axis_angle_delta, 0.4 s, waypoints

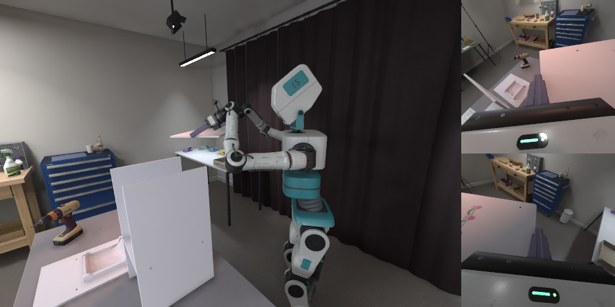R 610 -270 583, 86 -8 -50, -7 -100 4, 0. L 619 163 581, 87 3 -50, 2 -100 -3, 0. Base. Camera 160 1124 703, 25 -94 -22, -97 -24 -3

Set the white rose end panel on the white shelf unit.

right position: -0.2 2.4 0.4; rotation: 0.40 -0.19 0.90 4.2
left position: -0.4 -2.3 0.4; rotation: -0.40 -0.19 -0.90 4.2
base: 0.2 0.0 0.8
